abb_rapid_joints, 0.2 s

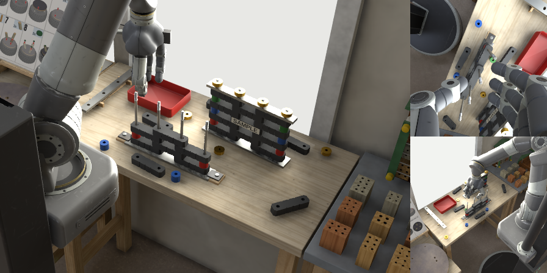R joints 50 22 71 126 -43 55 -3, 464 93 1083, 4 1 -100, 89 45 4, 37, tips 0 -31 176, 30 29 178, 0 29 178, -30 29 178. Torso joints 848. Base. Camera -554 -716 1975, 66 40 -63, 56 -83 6
MoveAbsJ [50.0,21.6,70.9,126.4,-43.2,55.2,-2.7], vmax, fine, tool0;
g_MoveTo 36.8;
Set_thumb [0.0,-31.3,175.5];
Set_index [30.3,29.2,177.8];
Set_middle [0.0,28.8,178.0];
Set_ring [-30.3,29.3,178.3];
Set_torso [847.5];
Set_base [0.0,0.0,0.0];

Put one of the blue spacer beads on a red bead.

MoveAbsJ [44.2,26.2,72.4,127.3,-49.0,56.4,-12.9], vmax, fine, tool0;
g_MoveTo 37.2;
Set_thumb [0.0,-32.1,174.8];
Set_index [30.3,28.8,177.9];
Set_middle [0.0,29.2,178.1];
Set_ring [-30.3,28.7,177.6];
